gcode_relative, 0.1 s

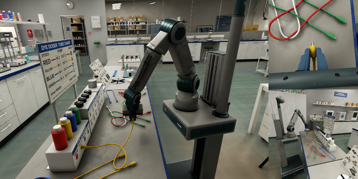R 420 21 99, -8 -47 -88, -99 17 0, 14. Base. Camera 581 835 599, -20 -91 -35, -97 22 -3

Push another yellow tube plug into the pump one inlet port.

G91 G1 X16.2 Y-6.2 Z3.0 A0.2 B-0.3 C6.6 S0.0
